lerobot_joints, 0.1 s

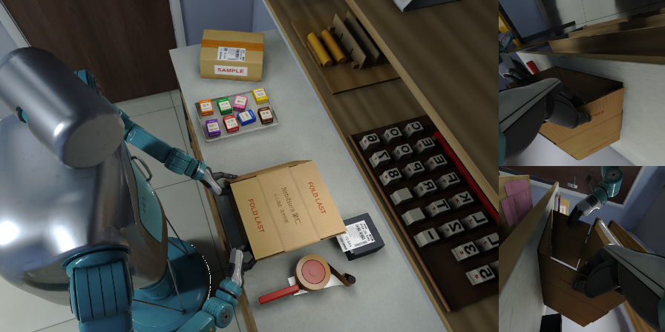R joints -13 33 -25 97 -16 26 -15, 396 -160 83, 91 20 -38, 2 87 49, 0, tips 16 38 124, 21 51 126, 5 52 124. L joints 2 29 -47 118 -10 -49 -66, 398 104 85, 90 20 -37, 1 87 50, 0, tips 16 -42 124, 21 -55 125, 4 -56 125. Torso joints 418. Base. Camera 229 -423 1161, 19 45 -87, 95 -32 4
{"right_j1.pos": -12.6, "right_j2.pos": 33.4, "right_j3.pos": -24.6, "right_j4.pos": 97.4, "right_j5.pos": -16.0, "right_j6.pos": 26.4, "right_j7.pos": -15.4, "right_grip.pos": 0, "right_thumb_x.pos": 15.7, "right_thumb_y.pos": 38.0, "right_thumb_z.pos": 123.8, "right_index_x.pos": 21.4, "right_index_y.pos": 50.9, "right_index_z.pos": 125.6, "right_middle_x.pos": 4.8, "right_middle_y.pos": 52.0, "right_middle_z.pos": 124.2, "left_j1.pos": 2.1, "left_j2.pos": 28.7, "left_j3.pos": -47.4, "left_j4.pos": 118.3, "left_j5.pos": -10.1, "left_j6.pos": -48.8, "left_j7.pos": -66.3, "left_grip.pos": 0, "left_thumb_x.pos": 15.5, "left_thumb_y.pos": -42.1, "left_thumb_z.pos": 124.3, "left_index_x.pos": 21.1, "left_index_y.pos": -55.0, "left_index_z.pos": 124.8, "left_middle_x.pos": 4.3, "left_middle_y.pos": -55.5, "left_middle_z.pos": 125.5, "t1.pos": 417.6, "forward.pos": 0.0, "left.pos": 0.0, "turn_left.pos": 0.0}

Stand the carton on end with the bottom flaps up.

{"right_j1.pos": -11.1, "right_j2.pos": 43.2, "right_j3.pos": -28.7, "right_j4.pos": 110.4, "right_j5.pos": -14.8, "right_j6.pos": 11.2, "right_j7.pos": -7.9, "right_grip.pos": 0, "right_thumb_x.pos": 17.5, "right_thumb_y.pos": 56.5, "right_thumb_z.pos": 116.4, "right_index_x.pos": 19.6, "right_index_y.pos": 36.9, "right_index_z.pos": 119.5, "right_middle_x.pos": 4.9, "right_middle_y.pos": 48.5, "right_middle_z.pos": 122.5, "left_j1.pos": 6.0, "left_j2.pos": 30.7, "left_j3.pos": -46.0, "left_j4.pos": 125.6, "left_j5.pos": 1.4, "left_j6.pos": -58.1, "left_j7.pos": -66.3, "left_grip.pos": 0, "left_thumb_x.pos": 17.5, "left_thumb_y.pos": -61.0, "left_thumb_z.pos": 116.3, "left_index_x.pos": 20.2, "left_index_y.pos": -44.0, "left_index_z.pos": 120.1, "left_middle_x.pos": 4.6, "left_middle_y.pos": -48.6, "left_middle_z.pos": 122.4, "t1.pos": 417.7, "forward.pos": -0.1, "left.pos": 0.1, "turn_left.pos": 0.0}
